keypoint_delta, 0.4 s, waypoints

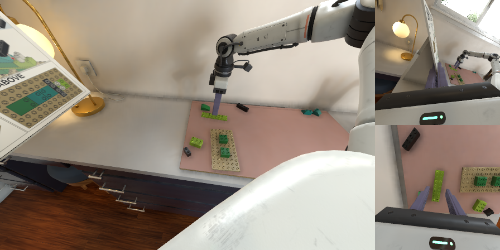R 134 373 480, 0 100 0, -25 0 -97, 53. L -408 55 -34, 29 22 93, 85 -50 -15, 3. Base. Camera 439, 0 71 70, 100 0 0

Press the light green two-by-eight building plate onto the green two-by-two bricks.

R501531500 L500500500496500500504495499 B500500500
